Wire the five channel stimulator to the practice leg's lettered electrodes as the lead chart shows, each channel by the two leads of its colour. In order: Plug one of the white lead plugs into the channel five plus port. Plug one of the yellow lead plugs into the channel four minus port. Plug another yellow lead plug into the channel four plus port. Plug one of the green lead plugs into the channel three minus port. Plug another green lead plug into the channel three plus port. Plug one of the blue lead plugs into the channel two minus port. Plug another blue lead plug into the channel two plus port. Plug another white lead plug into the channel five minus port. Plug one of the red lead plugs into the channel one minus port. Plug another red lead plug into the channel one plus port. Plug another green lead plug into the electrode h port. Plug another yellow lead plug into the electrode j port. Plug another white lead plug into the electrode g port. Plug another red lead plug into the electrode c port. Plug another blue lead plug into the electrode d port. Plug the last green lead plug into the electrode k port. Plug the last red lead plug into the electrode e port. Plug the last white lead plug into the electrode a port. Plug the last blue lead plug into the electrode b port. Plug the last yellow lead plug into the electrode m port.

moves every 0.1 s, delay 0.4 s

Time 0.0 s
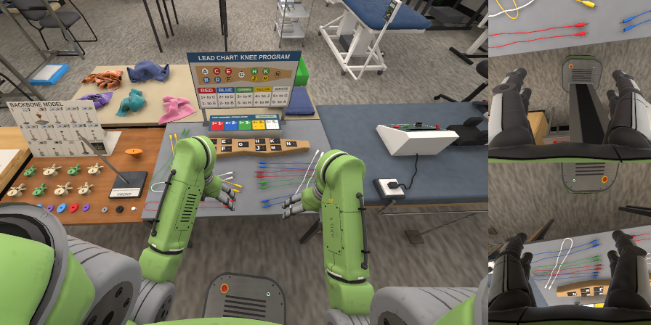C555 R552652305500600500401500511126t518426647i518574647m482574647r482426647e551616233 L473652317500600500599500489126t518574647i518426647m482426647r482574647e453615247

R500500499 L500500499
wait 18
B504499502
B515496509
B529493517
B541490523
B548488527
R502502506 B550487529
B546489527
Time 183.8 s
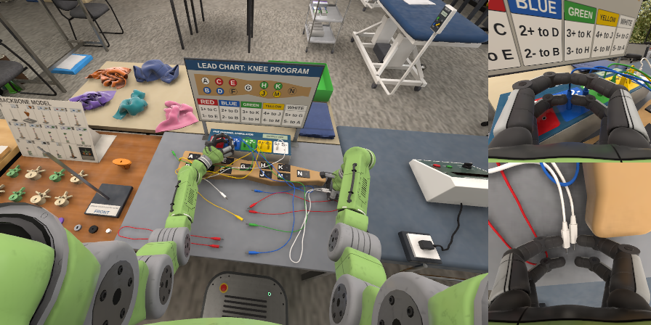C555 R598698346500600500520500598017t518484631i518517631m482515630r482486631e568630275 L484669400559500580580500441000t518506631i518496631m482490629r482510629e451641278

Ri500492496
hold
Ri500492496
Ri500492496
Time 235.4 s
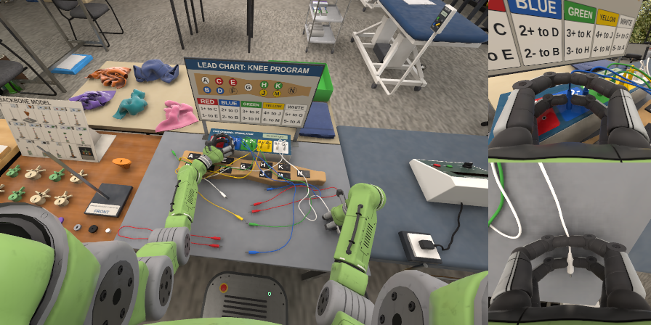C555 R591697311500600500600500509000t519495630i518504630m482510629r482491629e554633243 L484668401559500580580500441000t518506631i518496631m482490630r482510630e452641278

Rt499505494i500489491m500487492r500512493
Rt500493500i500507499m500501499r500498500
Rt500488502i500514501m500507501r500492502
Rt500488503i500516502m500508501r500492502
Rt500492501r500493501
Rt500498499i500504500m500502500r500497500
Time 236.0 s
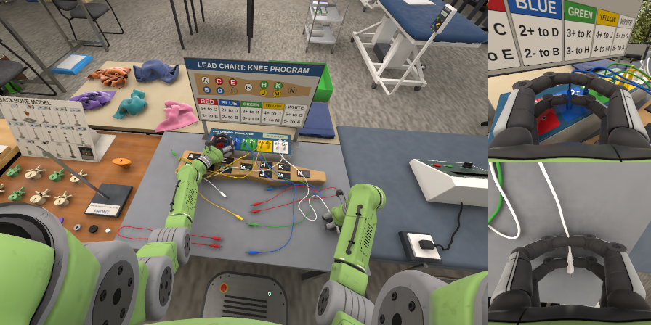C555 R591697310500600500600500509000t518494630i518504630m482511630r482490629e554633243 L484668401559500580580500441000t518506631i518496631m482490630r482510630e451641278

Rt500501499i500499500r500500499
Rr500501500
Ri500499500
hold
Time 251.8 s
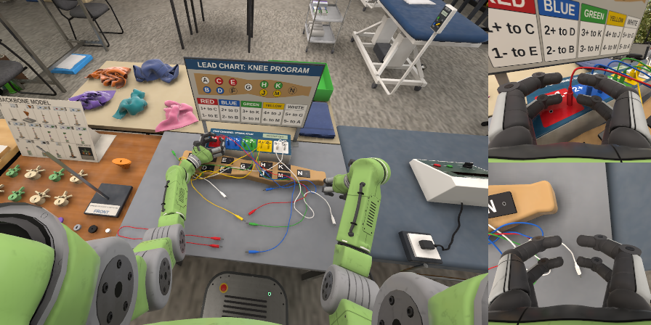C555 R592676336508597525596500471019t518482631i518518631m482518630r482482631e557628250 L472669400559500580580500441020t518518631i518482631m482482631r482519631e448641279

L495482466503500505500
L503486463508503514500
L507492462513507524500
L509497465515511530500
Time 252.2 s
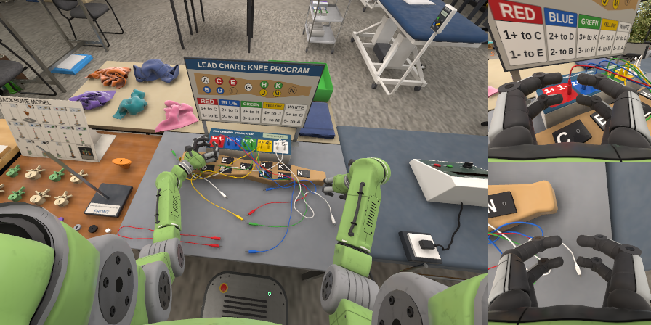C555 R592676336508597525596500471019t518482631i518518631m482518630r482482631e557628250 L466666390559500580580500441019t518517631i518482631m482482631r482518631e448644270

L509499469515513532500
L509501472515514532500
L509502474515515531500
L509502475515517531500
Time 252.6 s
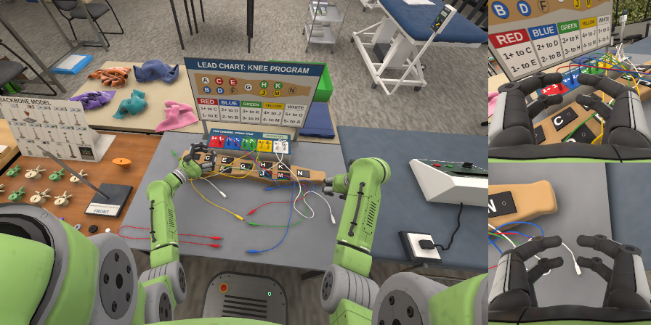C555 R592676336508597525596500471019t518482631i518518631m482518630r482482631e557628251 L467661375563506577573528438019t518517631i518482631m482482631r482517631e451645256

L509502475515518531500
L509503476514520530500
L510503477513521529500
L510503478513523528500
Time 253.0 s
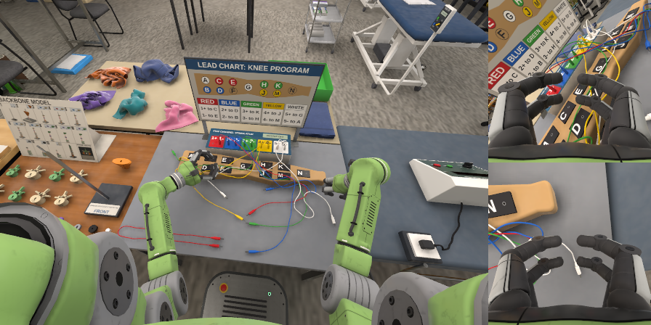C555 R592676336508597525596500471019t518482631i518518631m482518630r482482631e557628251 L471662363571522567538568437019t518517631i518482631m482482631r482517631e453645250

L509503478513525527500
L509503479512526526500
L509504479511527525500
L510504480511528524500
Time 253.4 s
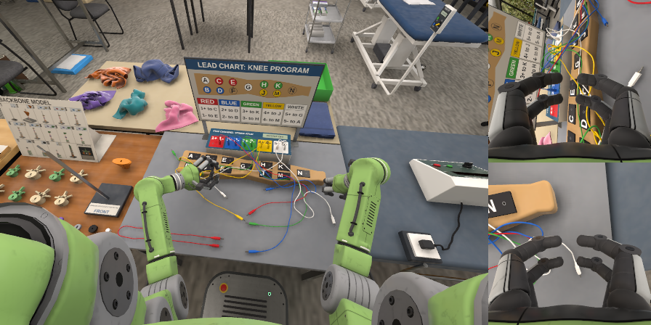C555 R592676336508597525596500471019t518482631i518518631m482518630r482482631e557628251 L475664353574542553488585449019t518517631i518482631m482482631r482517631e454644248

L510504480511530523500
L510503481510531521500
L509504482509531520500
L509505482509532519500
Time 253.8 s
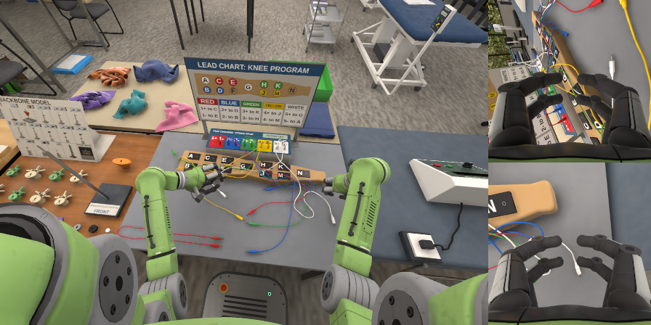C555 R592676336508597525596500471019t518482631i518518631m482518630r482482631e557628251 L478666344571561535443579477019t518517631i518482631m482482631r482517631e453644249

L509504482509532519500
L509504482508533518500
L510504482508533517500
L510505482508533516500
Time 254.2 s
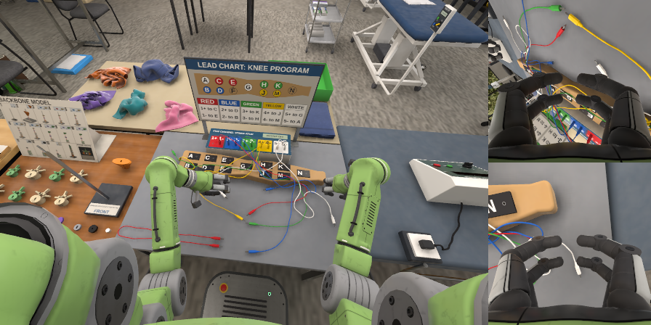C555 R592676336508597525596500471019t518482631i518518631m482518630r482482631e557628251 L482668335560578516420558519019t518517631i518482631m482482631r482517631e453643252

L509505482507534515500
L509506482506534515500
L510506482506534514500e503495498
Re501503502 L510506482507534514500e501493493
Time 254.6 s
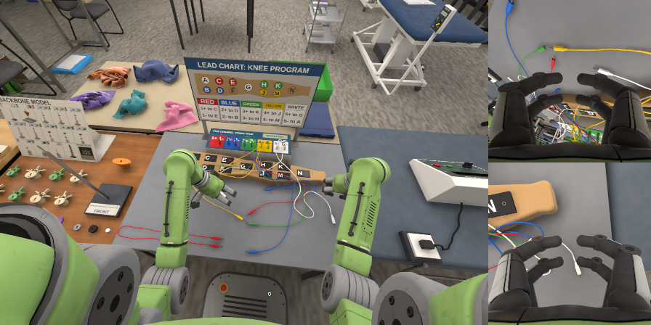C555 R592676336508597525596500471019t518482631i518518631m482518630r482482631e557628251 L485671327542591502428532562019t518517631i518482631m482482631r482517631e454642254

Re501505501 L509507481506533513500e500492491
L508508481505530512500
L508507483505527510500
L507509485504521507500
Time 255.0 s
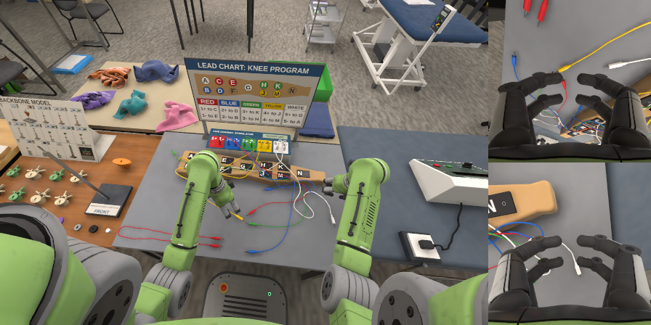C555 R592676336508597525596500471019t518482631i518518631m482518630r482482631e557629251 L489674320521598496463512592019t518517631i518482631m482482631r482517631e455641254

L505509488502514504500
L502506493501507502500
L501502497
hold
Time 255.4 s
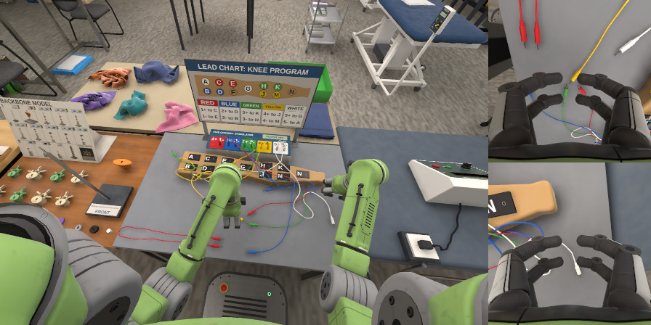C555 R592677336508597525596500471019t518482631i518518631m482518630r482482631e557631251 L492679313502600499504501600019t518517631i518482631m482482631r482517631e454641251

hold
B500501500
B496508500
B490521500
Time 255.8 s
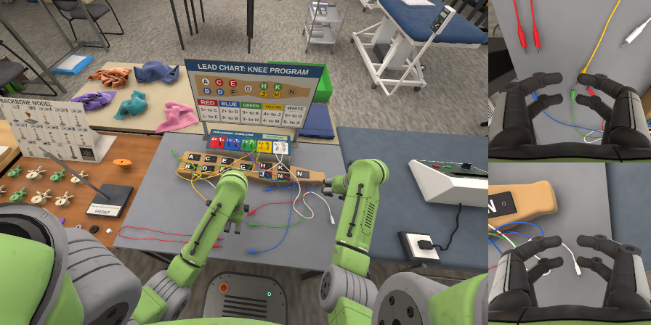C555 R592677336508597525596500471019t518482631i518518631m482518630r482482631e557631251 L493681311499600501514500599019t518517631i518482631m482482631r482517631e453642249

B483535500
L494499497500500499500 B478545500
B476549500
B477547500
B481539500
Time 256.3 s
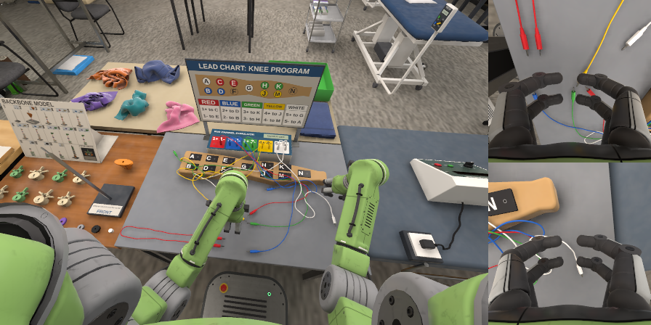C555 R590678336507597525596500471019t518482631i518518631m482518630r482482631e554631250 L491681310499600500513500599019t518517631i518482631m482482631r482517631e451642248

B488526500
L505500501 B495511500
hold
hold
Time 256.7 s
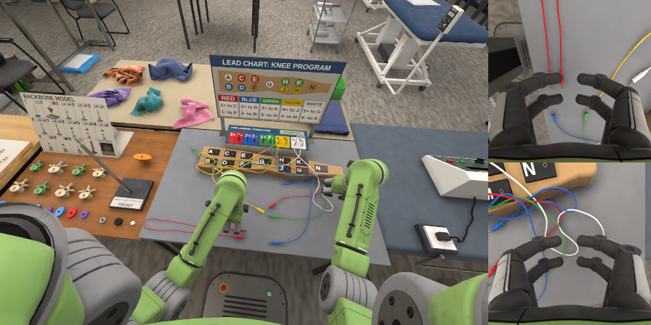C555 R592676337508596525596499471019t518482631i518518631m482518630r482482631e559631252 L494681311500600500513500599019t518517631i518482631m482482631r482517631e455642250

R501500500
hold
hold
hold
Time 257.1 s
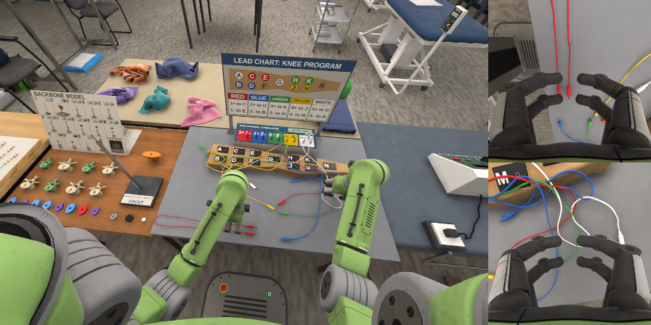C555 R593677336508597525596500471019t518482631i518518631m482518630r482482631e559631251 L494681311500600500514500599019t518517631i518482631m482482631r482517631e455642250

hold
hold
L501513498
L501526497500499500500
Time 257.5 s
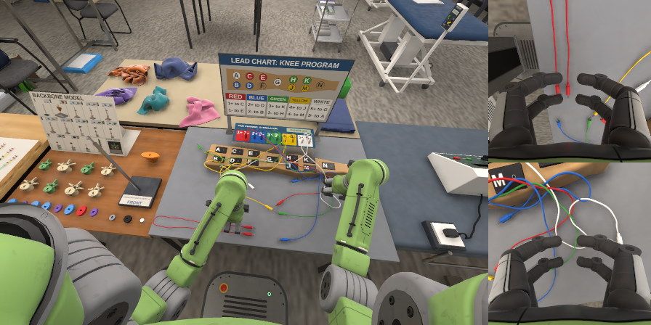C555 R592677336508597525596500471019t518482631i518518631m482518630r482482631e557631251 L493681311500600500513500599019t518517631i518482631m482482631r482517631e453642249

L501531496500498500500
L500529497
L500524498501499499500
L500518499
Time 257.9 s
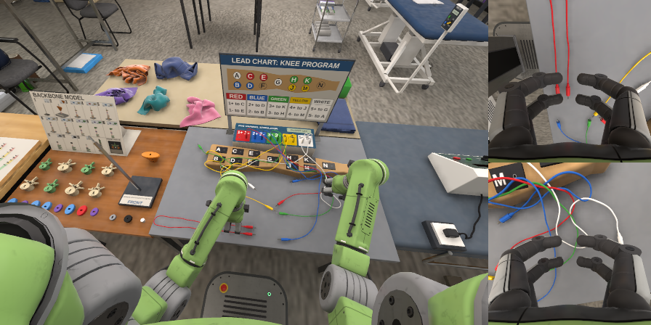C555 R592677336508597525596500471019t518482631i518518631m482518630r482482631e557631251 L493683310499600500513500599019t518517631i518482631m482482631r482517631e453643249

L501511499
L502507498
L508503498
L514501497
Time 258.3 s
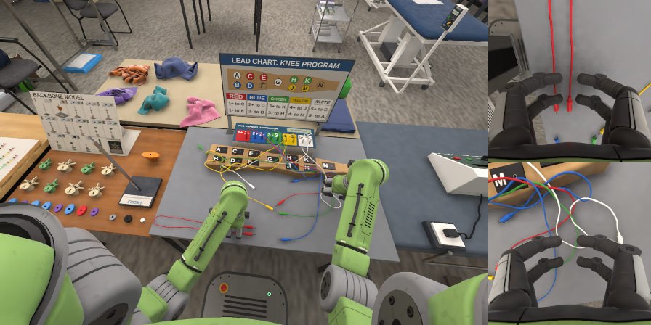C555 R592677336508597525596500471019t518482631i518518631m482518630r482482631e557631251 L493695310500600499511501599019t518517631i518482631m482482631r482517631e452646247

L518500497
L518500498
L509500499
L499500499
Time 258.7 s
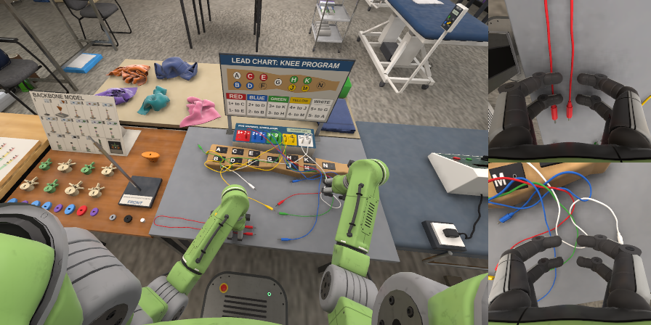C555 R592677336508597525596500471019t518482631i518518631m482518630r482482631e557631251 L495699309500600500511500599019t518517631i518482631m482482631r482517631e452646246

L495501499
L495502499
hold
hold
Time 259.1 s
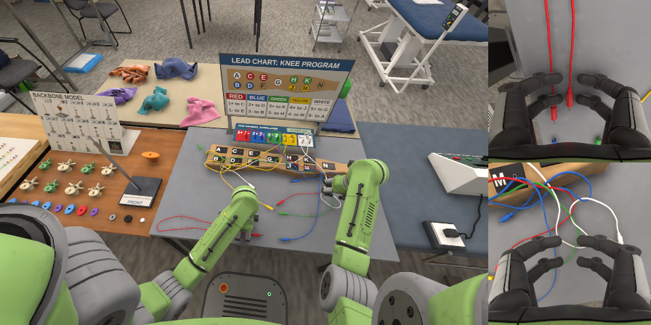C555 R592677336508597525596500471019t518482631i518518631m482518630r482482631e557631251 L501699309500600500511500599019t518517631i518483631m482483631r482517631e453646249

hold
hold
Li500499500
Lr500501500
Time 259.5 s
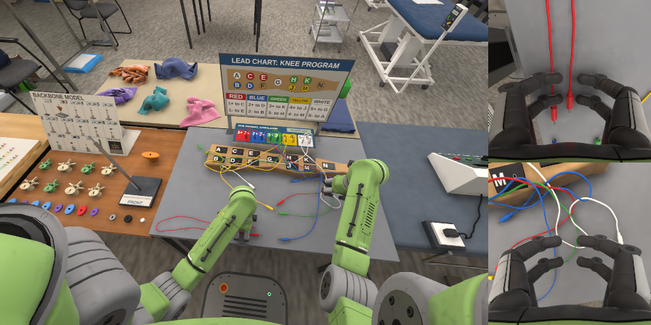C555 R592677336508597525596500471019t518482631i518518631m482518630r482482631e557631251 L500699309500600500511500599019t518517630i518483630m482483630r482517631e453646248

hold
Li500499501m500499501
Lt501501501
Lt500498501i500502501m500502501r500498501
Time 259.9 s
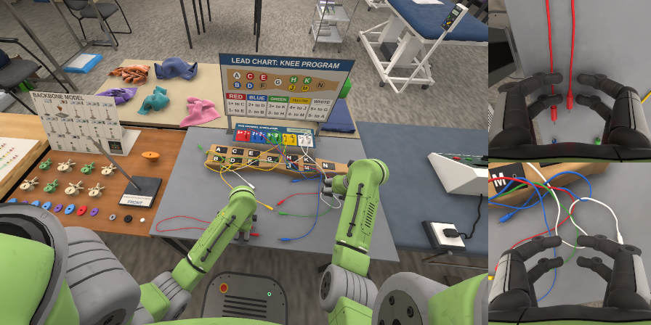C555 R592677337508597525596500471019t518482631i518518631m482518630r482482631e557631251 L500699309500600500511500599019t518517630i518483630m482483630r482517631e453646248

Lt500496500i500504500m500505500r500495500
Lt500495500i500505500
Lt500496500i500505500m500505500r500495500
Lt500497500i500505500m500505500r500495500
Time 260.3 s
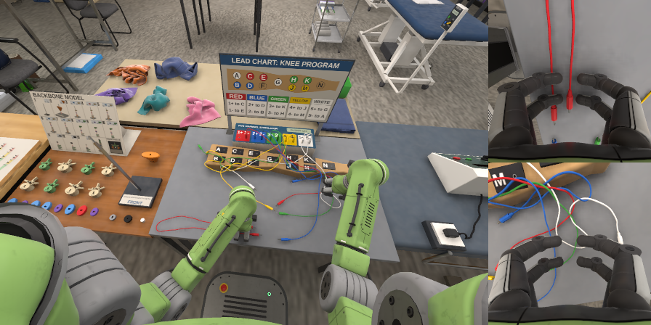C555 R592677337508597525596500471019t518482631i518518631m482518630r482482631e557631251 L500699309500600500511500599019t518517630i518482630m482483630r482518630e453646248

Lt500497500i500505500m500505500r500495500
Lt500497500i500505500m500499500r500501500
Lt500497500i500505500m500499500r500501500
Lt500496500i500505500
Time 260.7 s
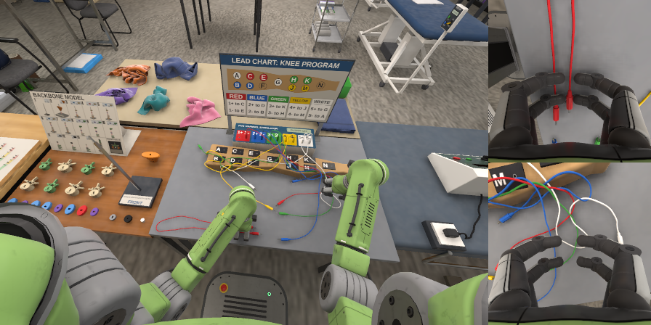C555 R592677337508597525596500471019t518482631i518518631m482518630r482482631e557631251 L500699309500600500511500599010t519512630i518487630m482487630r482513630e453646248

Lt500496500i500505500
Lt500496500i500505500
Lt500496500i500501500
L499502499t500497497i500507496m500506497r500494497
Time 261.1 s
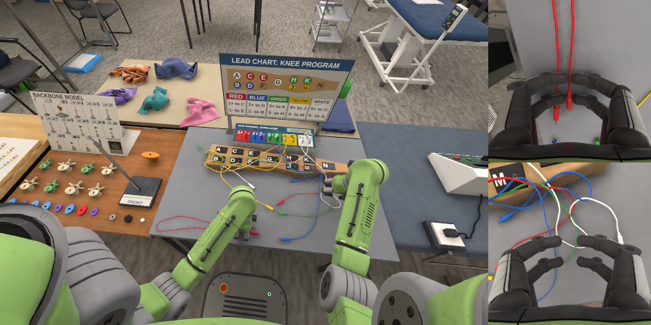C555 R592677337508597525596500471019t518482631i518518631m482518630r482482631e557631251 L500699309500600500511500599001t518509630i518492630m482488630r482512631e453646248

Lt500489492i500518488m500517490r500483490
Lt500483486i500526479m500525482r500474481
Lt500481485i500528477m500526480r500474480
hold
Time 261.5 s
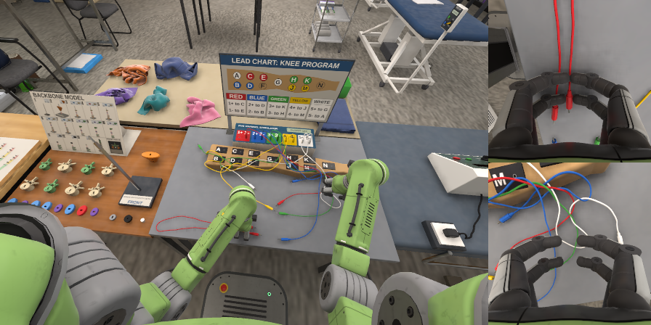C555 R592677337508597525596500471019t518482631i518518631m482518630r482482631e557631251 L500699309500600500511500599000t518507632i518493631m482487631r482513631e453646249

hold
L499498499
L499493499
L499484499r500474480
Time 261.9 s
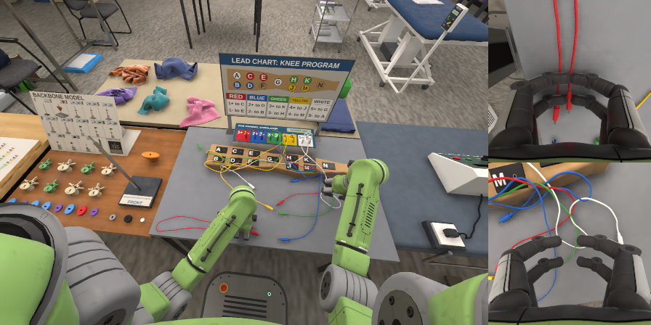C555 R592677336508597525596500471019t518482631i518518631m482518630r482482631e557631251 L500699309500600500511500599000t519506630i518494630m482490629r482509629e453646248

L499476500
L499469506500499500500
L500465514499495499500
L499466525497486496500
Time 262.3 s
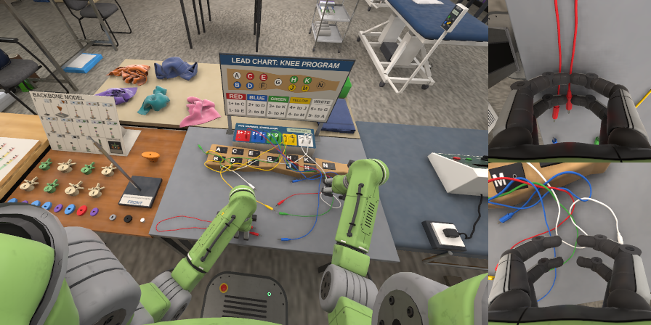C555 R592677336508597525596500471019t518482631i518518631m482518630r482482631e557631251 L500698309500600500511500599000t519506631i518494630m482490629r482509629e453646248

L498470533495477491500
L497475535493471487500
L496480533492468485500
L496484531492467484500
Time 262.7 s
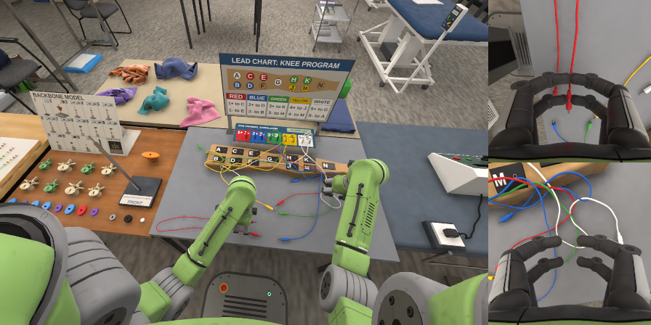C555 R592677336508597525596500471019t518482631i518518631m482518630r482482631e557631251 L500686312501600500508500600000t519506631i518494630m482490629r482509629e455644252

L496486529492468483500
L497488528492469482500
L497488528492469482500
L497490527492469482500
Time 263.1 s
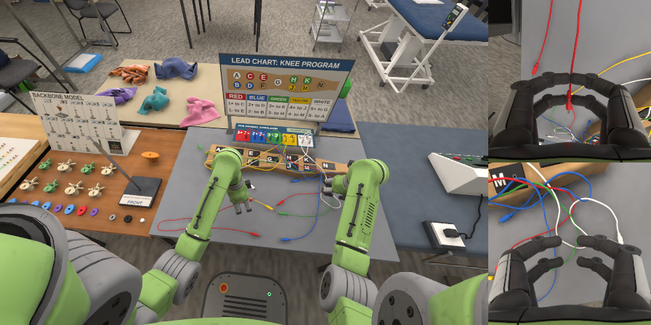C555 R592677336508597525596500471019t518482631i518518631m482518630r482482631e557631251 L499675325519598494470512595000t519506631i518494630m482490629r482509629e459639262

L497491527491469481500
L497492527491470480500
L497493526490471479500
L497493527489472479500
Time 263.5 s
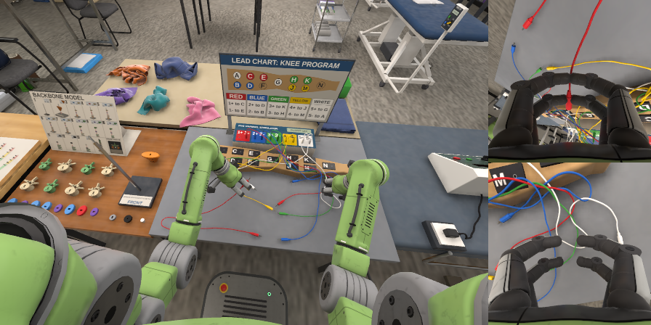C555 R592677336508597525596500471019t518482631i518518631m482518630r482482631e557631251 L499670338546589497437535569000t518506631i518494630m482490629r482509629e457637268

L498494527488473478500
L498494527488474477500
L498495527487474476500
L498496527486475476500
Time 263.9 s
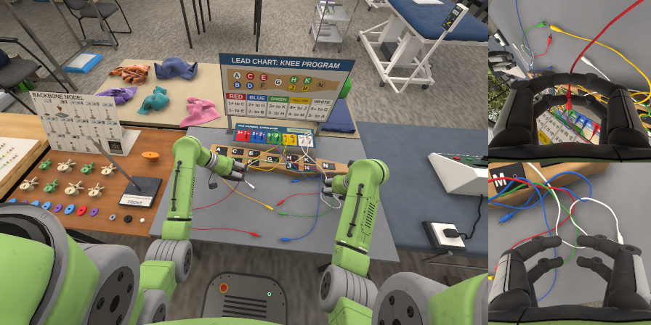C555 R592677336508597525596500471019t518482631i518518631m482518630r482482631e557631251 L499666350568573510428562531000t518506630i518494630m482490629r482509629e454637269

L499496527486477475500i500527477
L499496527485478474500
L500497528484479474500m500526481
L500498528483481474500
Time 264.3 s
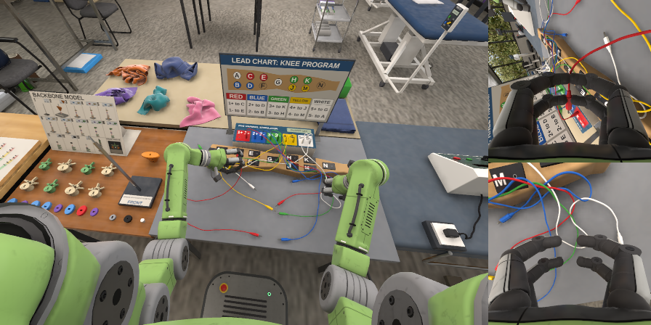C555 R592677336508597525596500471019t518482631i518518631m482518630r482482631e557631251 L498662363582551527449586492000t518505630i518494630m482490629r482509629e452639270

L501498528482482473500
L501498528481483472500
L501499528481484473500
L501499529481485473500
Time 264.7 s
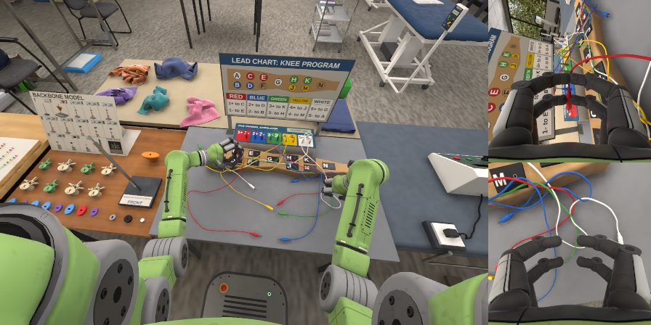C555 R592677336508597525596500471019t518482631i518518631m482518630r482482631e557631251 L498660376585528544490591460000t518505630i518495630m482490629r482509629e451640271

L501500529480486473500
L501501529479486473500
L502501530479487473500
L502504528480488475500
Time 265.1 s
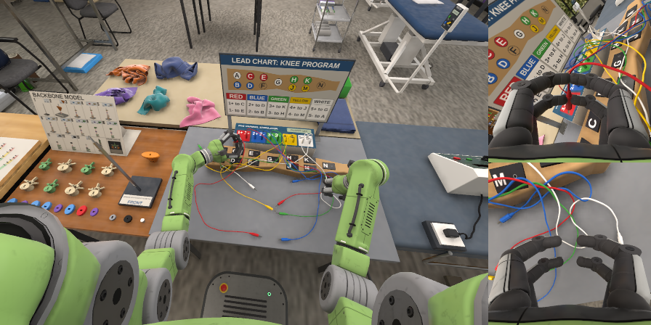C555 R592677336508597525596500471019t518482631i518518631m482518630r482482631e557631251 L497659389580510560536571440000t518505630i518495630m482490629r482509629e452639276

L502506526483490479500
L502511521488493486500
L502513516493496493500
L502510508497498497500
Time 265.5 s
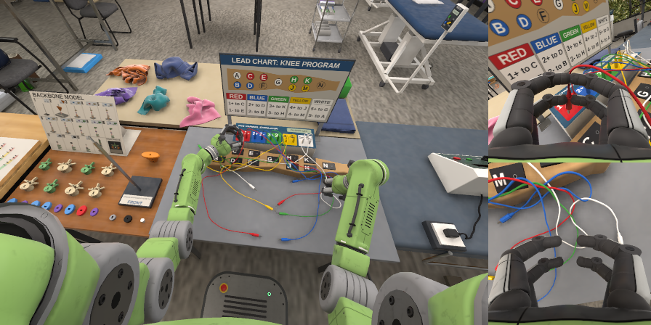C555 R592677336508597525596500471019t518482631i518518631m482518630r482482631e557631251 L497659403568500573570530435000t518505630i518495630m482490629r482509629e453637283

hold
Lm500527480
hold
L500499499
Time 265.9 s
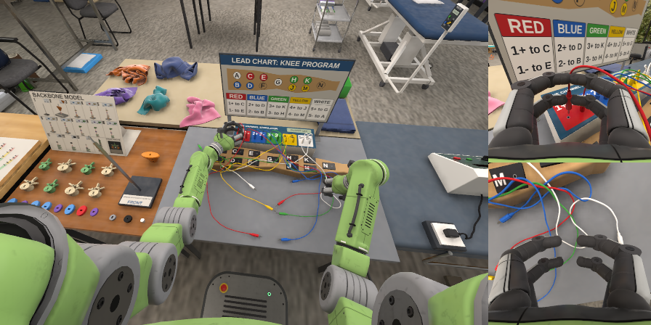C555 R592677336508597525596500471019t518482631i518518631m482518630r482482631e557631250 L496663413560500580580501440000t518505630i518495630m482490629r482509629e455634291

hold
hold
hold
hold
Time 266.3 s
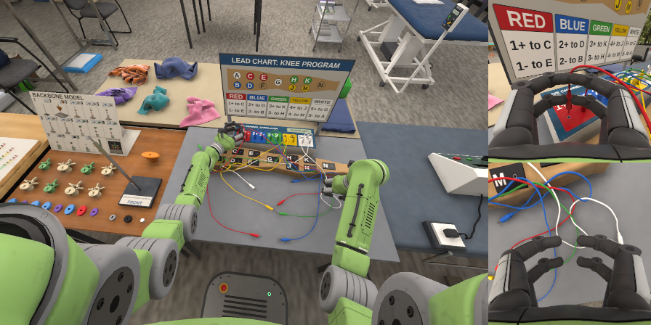C555 R592677336508597525596500471019t518482631i518518631m482518630r482482631e557631250 L497664414560499580580500440000t518505630i518495630m482490629r482509629e456634292

L500502498
L500505498
L500507499
L499507499
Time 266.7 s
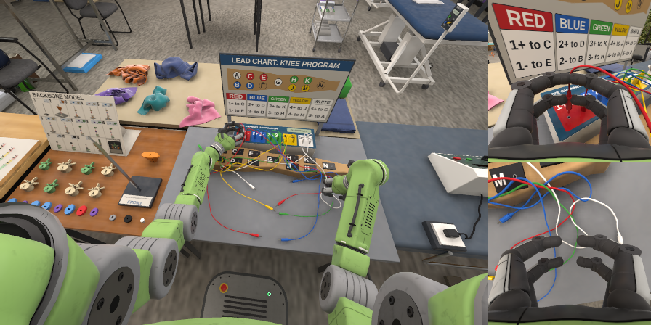C555 R592677336508597525596500471019t518482631i518518631m482518630r482482631e557631250 L497664414560500580580500440000t518505630i518495630m482490629r482509629e456634292

L499507499
L500507498
L499509498
L499512497
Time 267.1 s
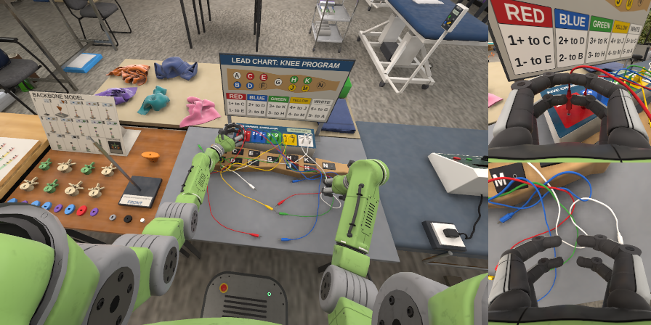C555 R592677336508597525596500471019t518482631i518518631m482518630r482482631e557631251 L497666414560499580580500440000t518505630i518495630m482490629r482509629e456634293

L499511498i500527477
L499513496
L499514496
L499515496
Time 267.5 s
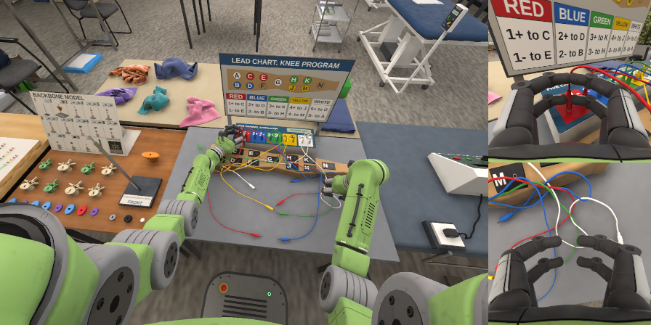C555 R592677336508597525596500471019t518482631i518518631m482518630r482482631e557631251 L497669414560499580580500440000t518505630i518495630m482490630r482510629e456634295

hold
hold
L499506497
L500501499
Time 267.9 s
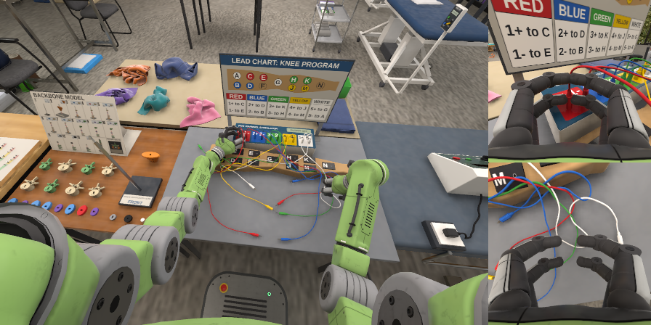C555 R592677337508597525596500471019t518482631i518518631m482518630r482482631e557631252 L497670415560498580580501440000t518505630i518495630m482490630r482510629e456633298

L500499499
L500497499
L500497499500500500500
hold
